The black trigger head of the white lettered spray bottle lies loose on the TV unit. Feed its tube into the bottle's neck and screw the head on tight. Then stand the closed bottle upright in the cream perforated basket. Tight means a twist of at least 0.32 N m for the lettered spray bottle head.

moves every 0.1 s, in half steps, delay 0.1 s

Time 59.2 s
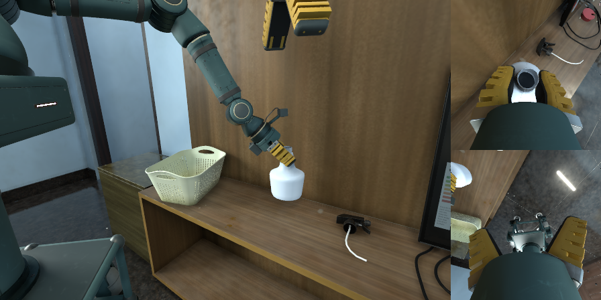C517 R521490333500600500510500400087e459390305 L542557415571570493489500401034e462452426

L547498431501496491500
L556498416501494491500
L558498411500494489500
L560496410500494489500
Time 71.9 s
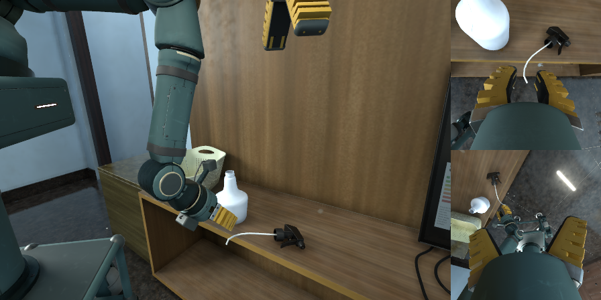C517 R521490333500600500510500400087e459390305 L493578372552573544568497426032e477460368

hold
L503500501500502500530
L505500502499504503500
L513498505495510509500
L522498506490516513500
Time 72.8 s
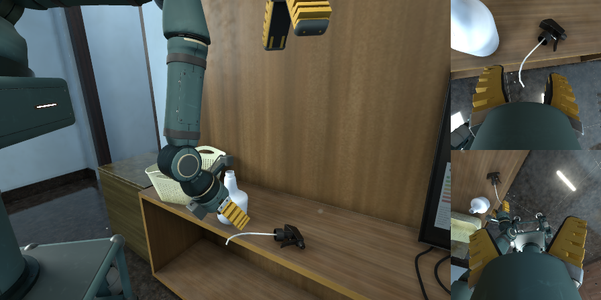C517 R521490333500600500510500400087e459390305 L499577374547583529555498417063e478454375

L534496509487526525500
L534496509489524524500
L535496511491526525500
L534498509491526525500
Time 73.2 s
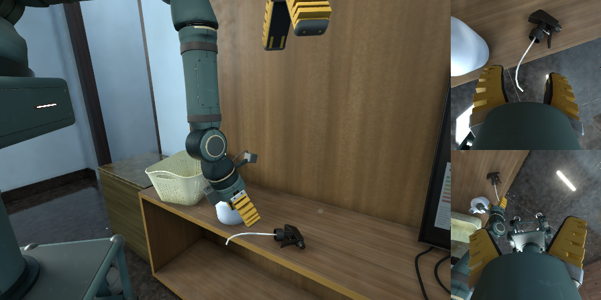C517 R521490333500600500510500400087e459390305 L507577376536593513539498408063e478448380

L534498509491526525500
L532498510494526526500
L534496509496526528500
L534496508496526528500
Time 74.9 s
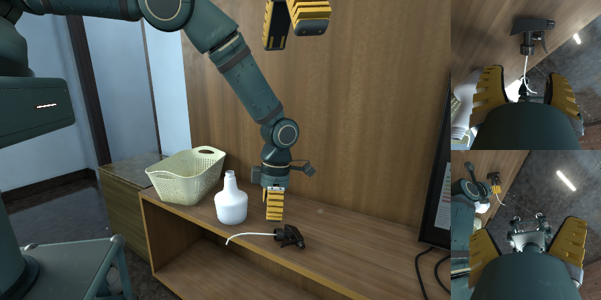C517 R521490333500600500510500400087e459390305 L524579381491600499494498400063e477464370

L497518499
L494528500500498500500
L493538499500498500470
L491546499500498500500
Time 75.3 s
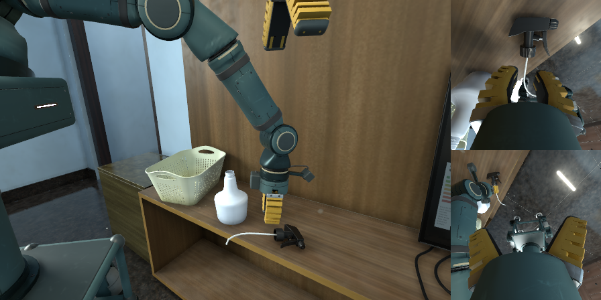C517 R521490333500600500510500400087e459390305 L523583381490600499495498400025e476468370

L491548499500498500500
L491546499
L493542499500498500500
L494534500500498500476
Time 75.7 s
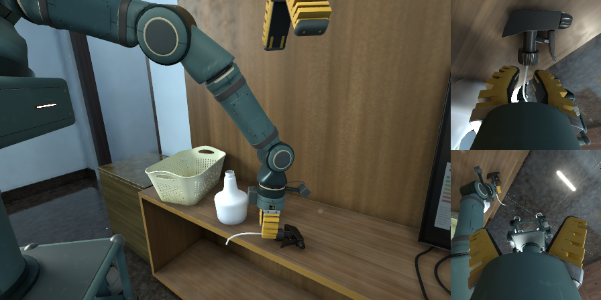C517 R521490333500600500510500400087e459390305 L521593381490599499496498400024e474478371

L495522498
L497510499
hold
hold
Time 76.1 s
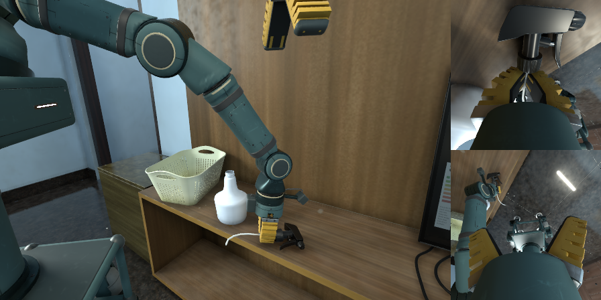C517 R521490333500600500510500400087e459390305 L520597381490600499497498400001e472484372

hold
R499500503500498500463 L500496500
R498500510500496500500 L501486502499500498500
R495500524501488502500 L500458504500500489500
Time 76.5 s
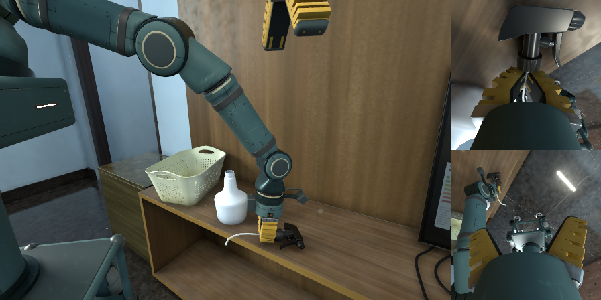C517 R521490333500600500511500401087e459390305 L520597381490600499497498400001e472483372

R491500536501480502500 L496432506499500481500
R489500546501472502500 L494412507498500475500
R488500555501470502500 L489410511498500470500
R489500557499470503500 L488424514499500468500
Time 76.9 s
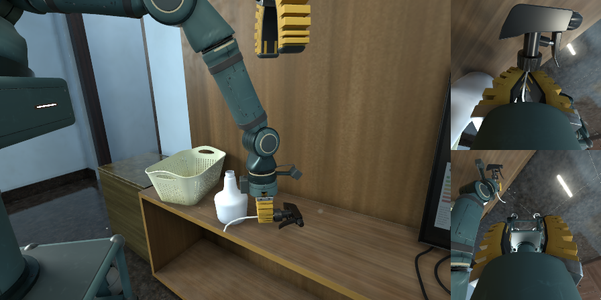C517 R519490342499600500527501404051e459391308 L520582383506600498496498400001e477462374

R487500557499468503500 L485440515499500466500
R487500557501468502500 L484450518498500464500
R487500557501468502500 L484452520499500461500
R487500557501468502500 L487454521498500460500e460482632
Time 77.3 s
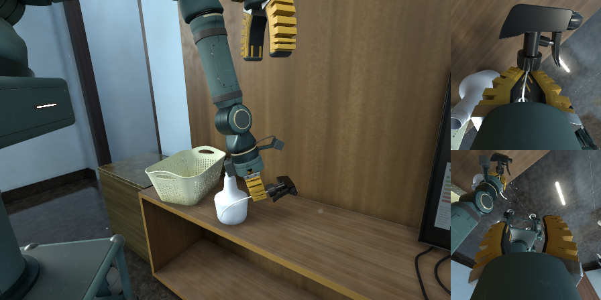C517 R516490354497600500549501413051e460394313 L516568386532595497496498400001e476443392

R487500557501468502500 L488456518496500460500e455496621
R487500557499468503500 L487456521497500462500e454504604
R487500557499468503500 L486454519499500461500
R489500557499468503500 L486456519498500460500
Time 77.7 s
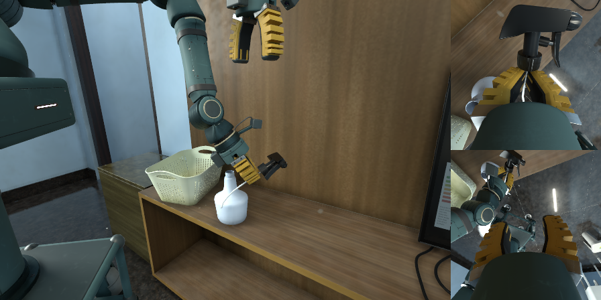C517 R513490367495600498569502427051e460398319 L513558390558581496495499400000e467440417

R487502557499468503500 L486458519498500460500
R487502557500468500500 L484456520498500460500
R487500557500468500500 L484456520496500460500
R486500556499468503500 L484458520497500462500
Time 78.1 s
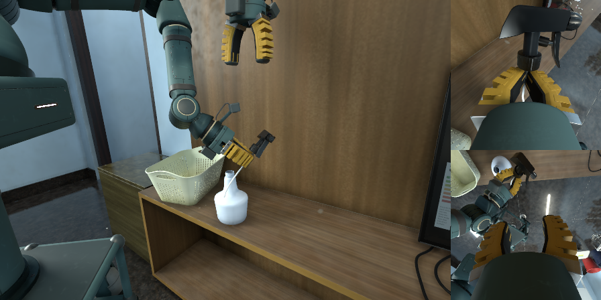C517 R511490379495600496584502446051e461403325 L510548394579561495495499400000e458442430

R487500557499468503500 L484458520499500461500
R487500557498468501500 L484458520498500460500
R489500557498470501500 L484458518498500460500
R486500560499468503500 L484458518498500460500
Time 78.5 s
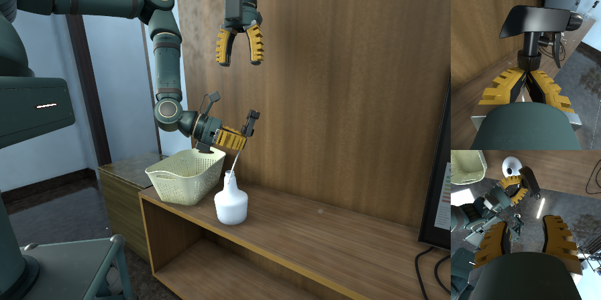C517 R508490391495600494595503468051e460409333 L507537398593535495495499400000e451445439

R488500555498468501500 L486462519500502463500
R489500550498472501500 L485466517499502466500
R490500543498476501500 L486472514498500470500
R495502528500484500500 L493482509499500481500
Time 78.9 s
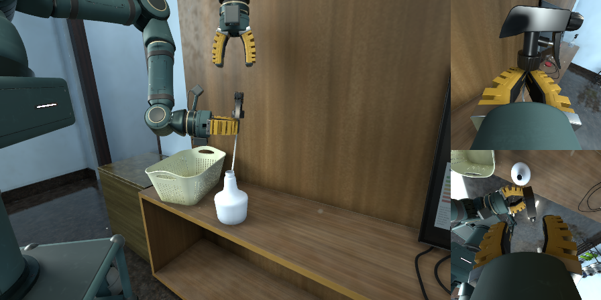C517 R505490402495600491599504487051e459418341 L504529402599512494494500400000e446449444

R496502512500492500500 L498492505501500491500
R499500503
L500500500499500498500
hold
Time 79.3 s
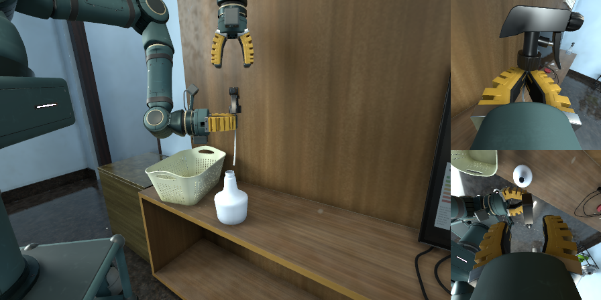C517 R505490406496599491600504495051e458421344 L503526403600503495495500400000e445451445

R500500500
hold
R500504500
R502512499500502500500
R503534497500504500500
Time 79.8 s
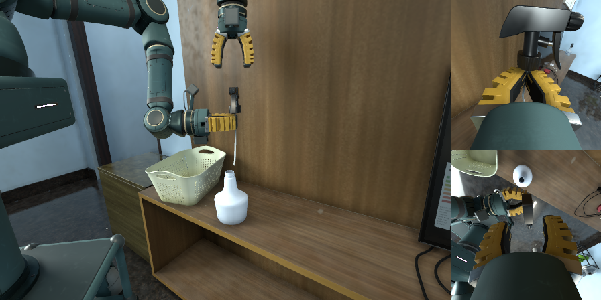C517 R505490406496599491600504495051e458422344 L503526403600502495495500400000e445451445

R504552494499506498500
R501560493499506498500
R501558493502506499500
R500546494
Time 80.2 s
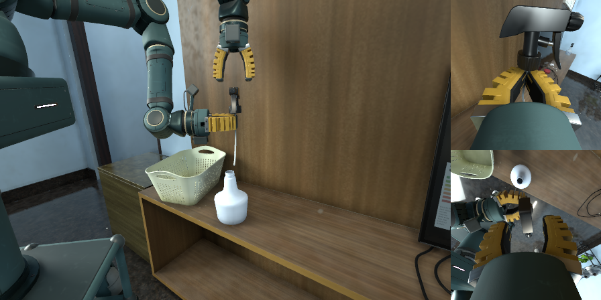C517 R505498405496599490600503491051e459425345 L503526403600502495495500400000e445451445

R500532496500500500460
R499520498500500500460
R500508500500500500460
R500502500
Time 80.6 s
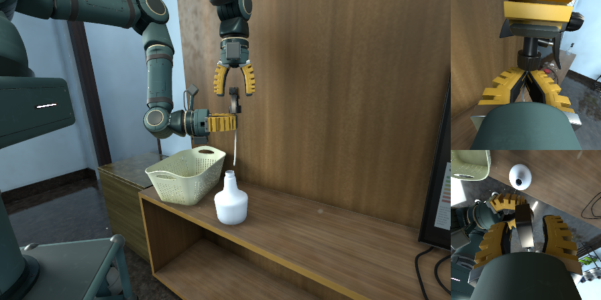C517 R505508404496600491599503490051e460428345 L503526403600502495495500400000e445451445

R498500501500500500460
R500500500500500500474
L500500500
hold
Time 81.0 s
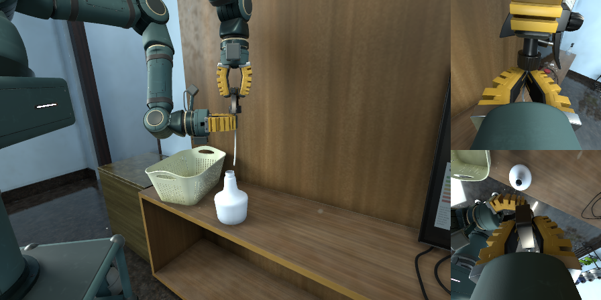C517 R505508404496600491599503490020e460428345 L503526403600502495495500400000e445451445

hold
hold
hold
L500498500500500500518
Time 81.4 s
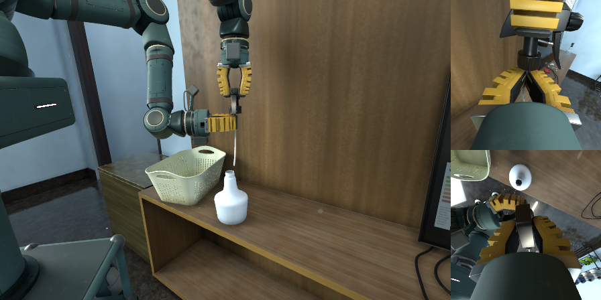C517 R505508404496600491599503490018e460428345 L503527403600503495495500400000e445451445

hold
hold
hold
hold
hold
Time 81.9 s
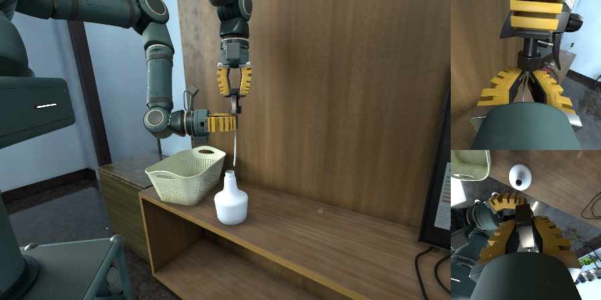C517 R505508404496600491599503490018e460428345 L503526403600502495495500400020e445451445

L498502501500500500536
L494502500
L486500502
L461500501e484504513
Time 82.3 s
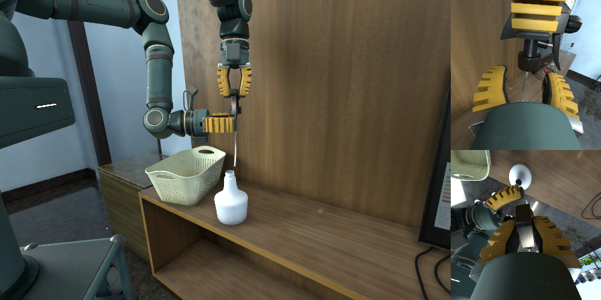C517 R505508404496600491599503490018e460429345 L502527403600502494494500400063e445451445

R500500500502500499500 L438502502500498500500e474510520
R500502496506496500500 L432512503500492500500
R502506490513492499500 L442526501500486500500
R505508485522488500500 L465542495500476500500
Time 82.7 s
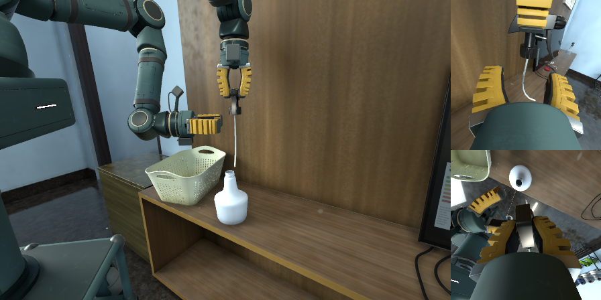C517 R505508404496600493600503491018e461427344 L491528403600503497497500400063e441454449

R505512481528484499500 L482558492501468502500
R504512479532482499500 L492566490501464502500
R504512479532482499500 L496566491500464500500e480610482
R506512478533482501500 L496568491498462501500e455620486
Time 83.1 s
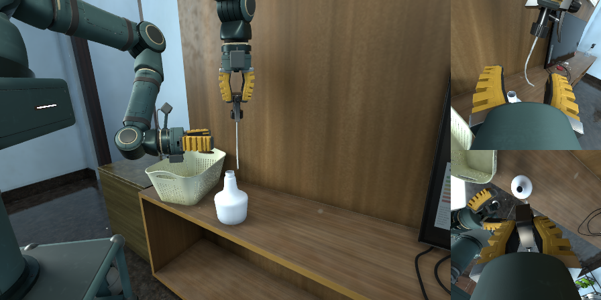C517 R506510400497600509600503501018e466421334 L486537402599503515515500401063e440472447

R505512476532480504500 L496568491499462503500e440624482
R503512477532480504500 L496566491501464502500e438618472
R504514479533482506500 L497566493498464501500e453604459
R504512479532482508500 L495564493498466501500e473586451
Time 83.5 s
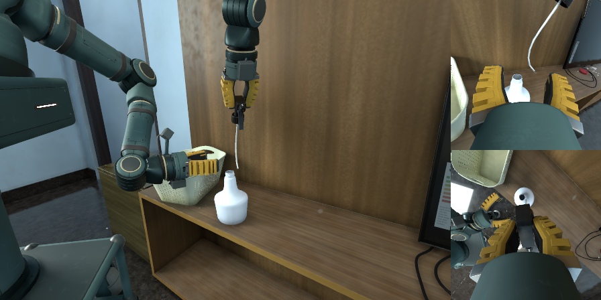C517 R507513395492594534598502518018e474421318 L485554400589504545545500411063e428498442

R506514478532482508500 L498558494501470502500e487566449
R505514476534482508500 L501552497501478502500
R506510478532484508500 L505540502498488501500
R507512480528486510500 L506532504
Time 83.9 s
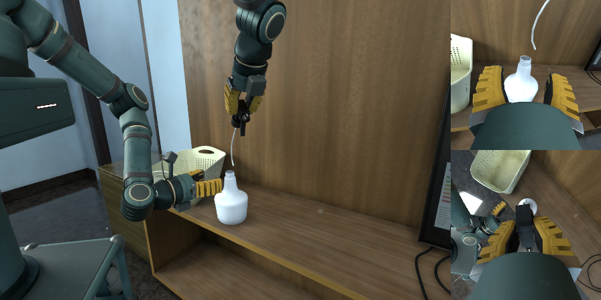C517 R508516390481582554595501531018e483432301 L485566399577505564564500423063e424514432

R506510482523488508500 L507522506
R504506488517492504500 L504514505
R500502496510496502500
L500502500
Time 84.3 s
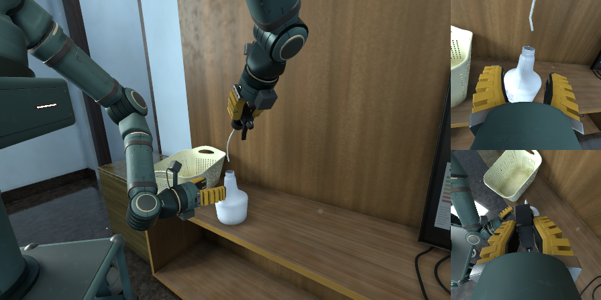C517 R509518386472570565592500540018e486444290 L486572400575505565566500425063e424516429

R500500500
hold
hold
L503500501
R500502500 L504500505
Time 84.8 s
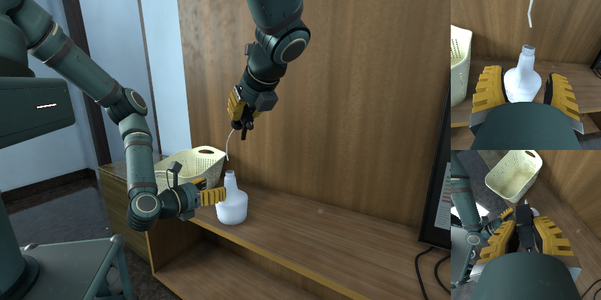C517 R509518386471569566592500540018e486445289 L486572400575506565565500424063e424516429

R500506500 L511502511
R500510500 L518504516
R502514499 L526506521
R502516499497500499500 L532506525
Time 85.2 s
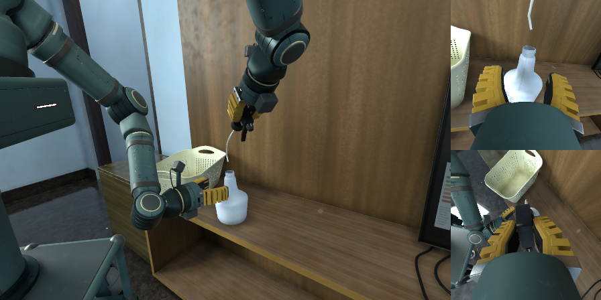C517 R509519386471569566592500540018e486446289 L488572402575506565565500424063e425516429

R500518500 L536508528
R500516500 L533506527
R500514500 L527504523
R500512500 L520504518500500500460
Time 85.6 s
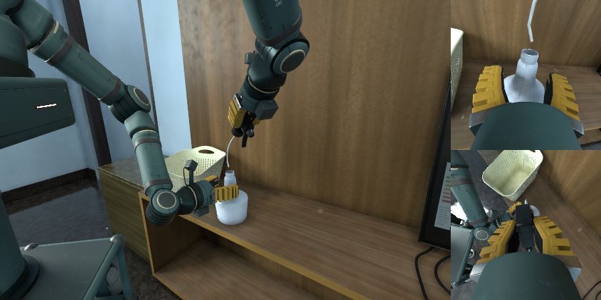C517 R509523386472570565592500540018e486448290 L496574408575505565566500425063e427514430

R500508500 L513504510500500500460
L506502504500500500460
hold
L500500500500500500460
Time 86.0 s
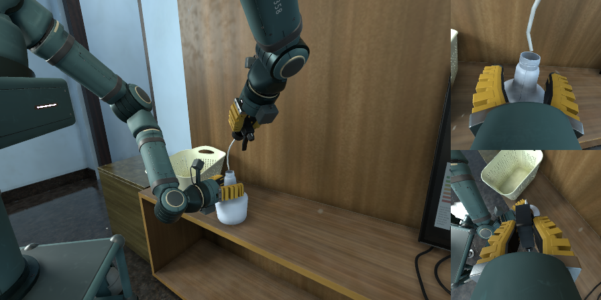C517 R510524386472570565592500540018e486449290 L499575411575505565566500424060e428513429

L500500500500500500460
hold
hold
hold
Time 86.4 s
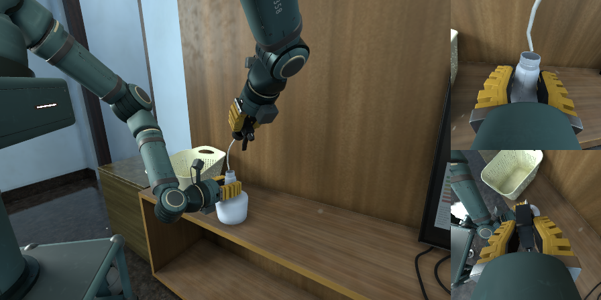C517 R510524386472570565592500540018e486449290 L499575411575505565566500425036e428513429

R501504502
R501512502499500498500
R500524506494500496500
R498534512489500494500
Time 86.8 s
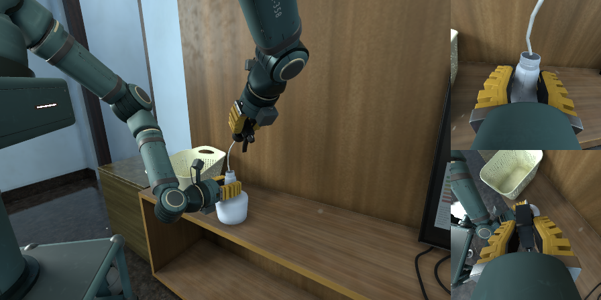C517 R510526387472571565592500540018e486450291 L499575411575505565566500425036e428513429

R492536523479500491500
R487530531471500488500
R483522537468500485500
R483518537468500485500
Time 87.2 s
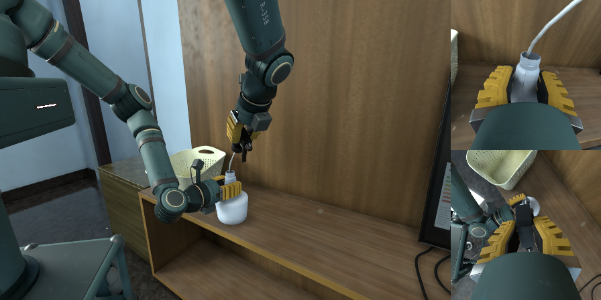C517 R508533392477582552591500541018e485448302 L499575411575505566566500425036e428513429

R485514537468500485500
R484512539466500486500
R482510540466500486500
R482512540468500485500
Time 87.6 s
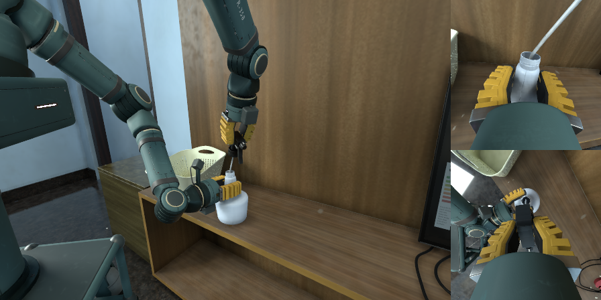C517 R505536399485593533591500541018e478442323 L499575411575505566566500425036e428513429

R485518537468500485500
R484524535468500485500
R485530532472500486500
R489534526478500490500
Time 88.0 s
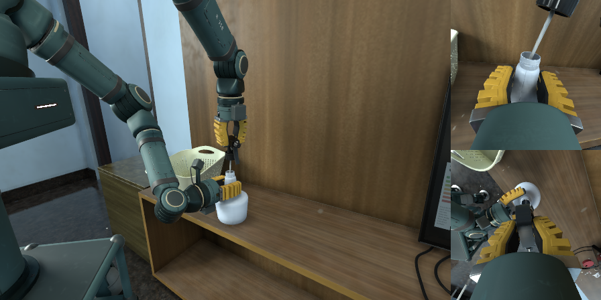C517 R501540407495599509591500541018e466445342 L499575411575505566566500425036e428513429

R494536516487500495500
R497534508
R499524503
R500514500
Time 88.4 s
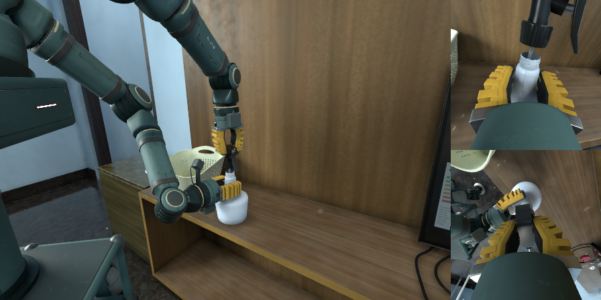C517 R499548411500600498591500541018e459456351 L499575411575505565566500425036e428513429

hold
R500502500
hold
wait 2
R500504500
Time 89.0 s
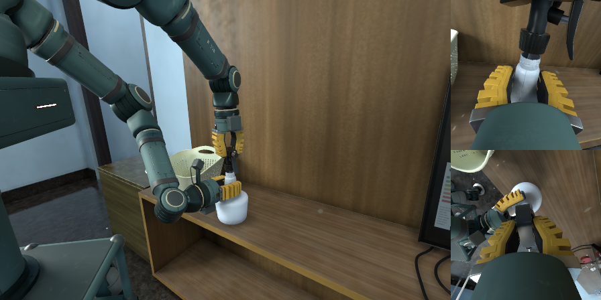C517 R499549411501600499591500541018e459458351 L499575411575505565566500425036e428513429

R500508500
R500510500
R500510500
R500510500
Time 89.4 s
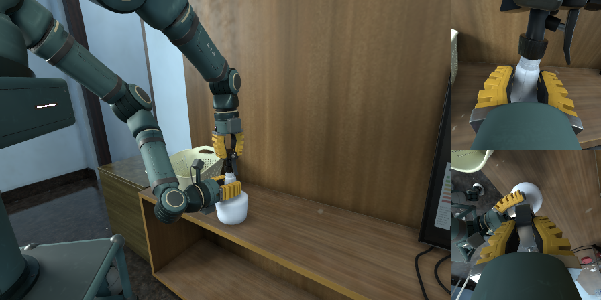C517 R499550411500600499591500541018e459459351 L499575411575505566566500425036e428513429

R500512500
R500512500
R500512500
R500510500
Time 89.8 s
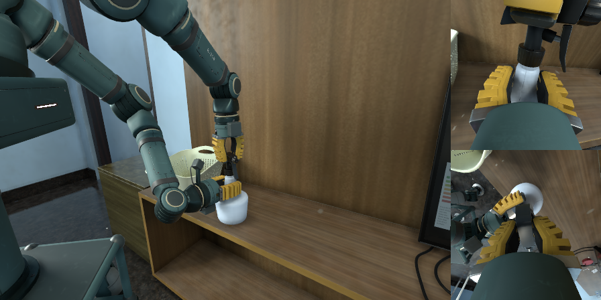C517 R499553411500600499591500540018e458462351 L499575411575505566566500425036e428513429

R500510500
R500508500
R500500500
hold
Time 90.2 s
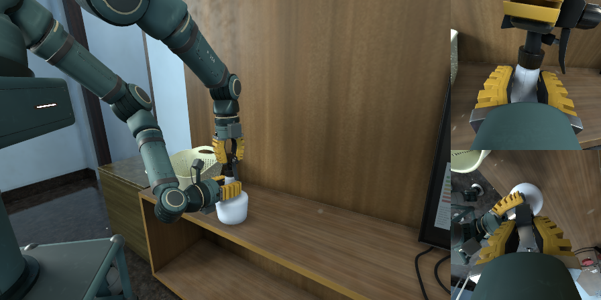C517 R499554411501600499591500540018e458464351 L499575411575505565566500425036e428513429

hold
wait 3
R500502500
R500504500500508500500
R500504500500544500500
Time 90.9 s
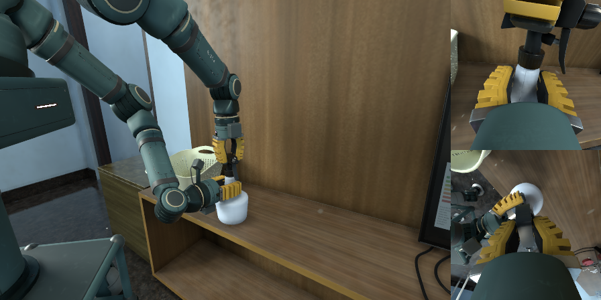C517 R499554411501600499591500540018e458463351 L499575411575505566566500425036e428513429

R500504500501586497500
R500504500501606497500
R500504500501608497500
R500504500501610497500
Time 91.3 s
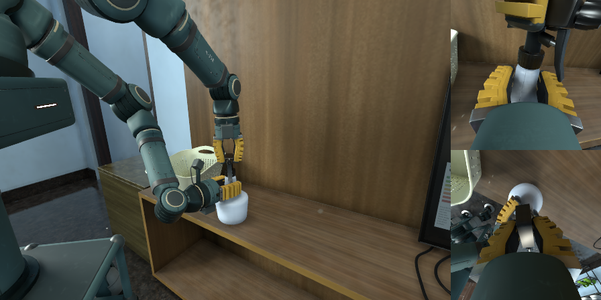C517 R499554411501600499599499489018e457463352 L499575411575505565566500424036e428513429

R500504500501610497500
R500504500501614497500
R500502500501610497500
R500502500501610497500
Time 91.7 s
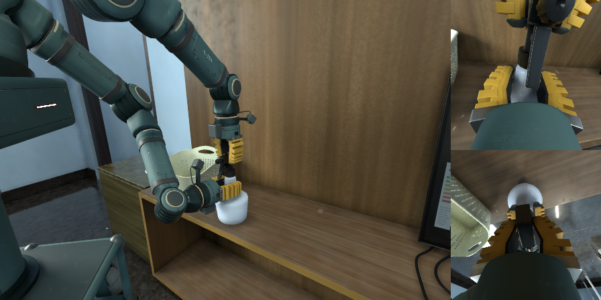C517 R499554411500600498560498420018e455463354 L499575411575505565566500424036e428513429

R501502502501610497500
R501502502500608496500
R501502502500608496500
R500502500500608496500
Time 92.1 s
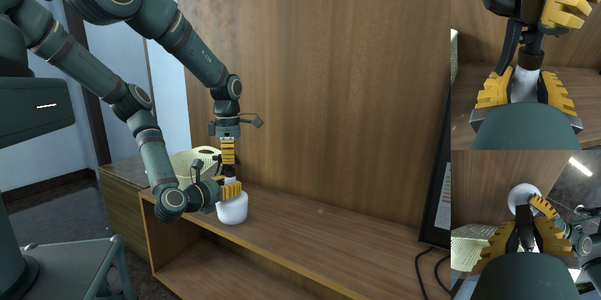C517 R499554411500600498482498402018e454463355 L499575411575505565566499424036e428513429

R500502500498610496500
R500502500498608496500
R500502500498608496500
R500502500497608499500
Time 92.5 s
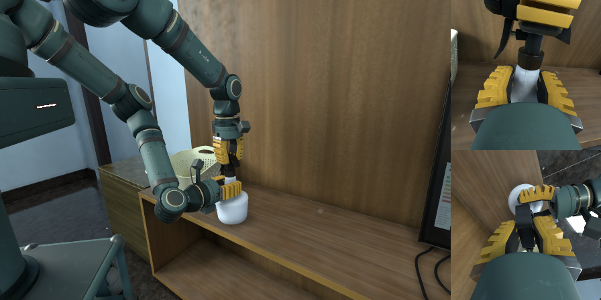C517 R499554411500600499422499438018e452462357 L499575411575505565566499424036e428513430

R500502500497608499500
R500502500499610498500
R497500499499600498540
R498500501499562498540
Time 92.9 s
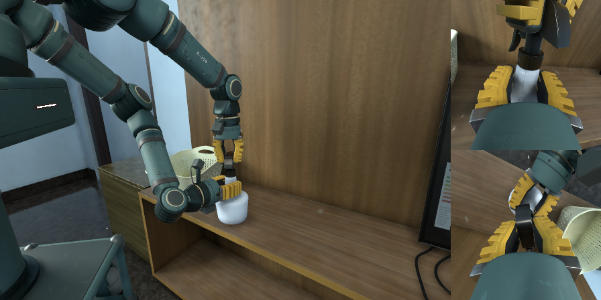C517 R499554412500600499401500514018e450463358 L499574411575505565565500424036e428513429

R500500500498522501540
R500500500498504501540
R502500499500500500540
R500500500500498500534
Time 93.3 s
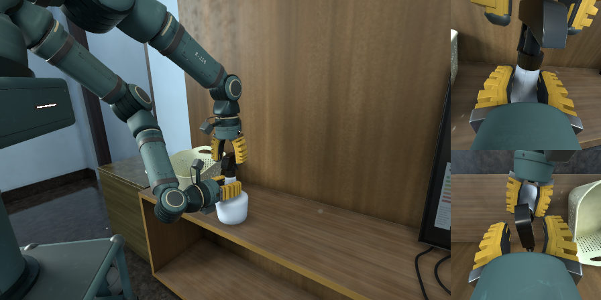C517 R499554411500600498414501551053e449464359 L499575411575505565566500424036e428513429

hold
hold
hold
hold
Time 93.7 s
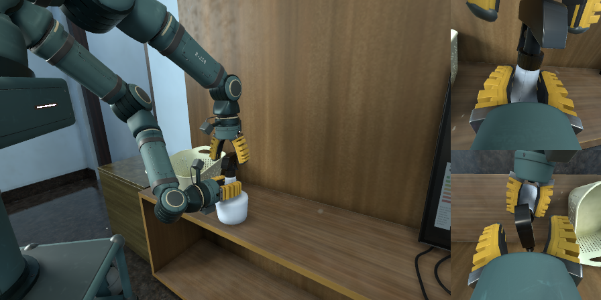C517 R499554411500600498413501550065e449463359 L499575411575505565566500424036e428513429

hold
R500498500
R500496500500494500500
R500498500500456500500
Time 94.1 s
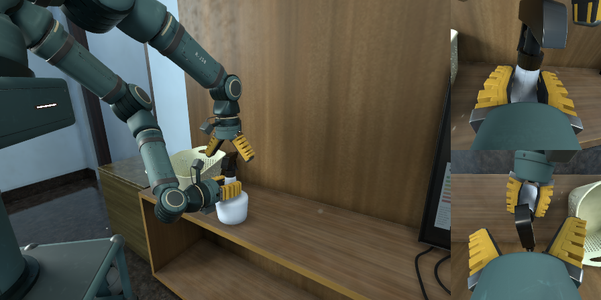C517 R499554411500600498413501550087e449463359 L499575411575505565566500424036e428513429

R500500500500414500500
R500500500501394502500
R500500500499390503500
R500500500499390503500
